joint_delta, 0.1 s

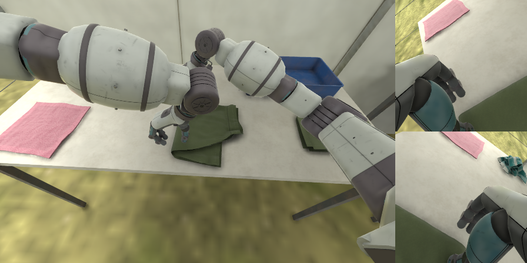R joints 85 39 -49 96 76 -78 -23, 766 -132 73, -3 -8 -100, 41 91 -9, 53, tips 21 21 153, 30 95 155, 6 95 154. L joints 130 14 -112 116 83 -100 167, 571 -39 71, -3 -8 -100, -40 -91 9, 52, tips 21 -22 153, 30 -94 155, 6 -94 155. Torso joints 393. Base. Head -17 52. Camera 222 -22 536, 59 -18 -78, -29 -96 0

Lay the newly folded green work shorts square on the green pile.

R499498498500496503499499t500500500i500499500m500501500 L501499496499502503501501t500500500i500500500m500500500
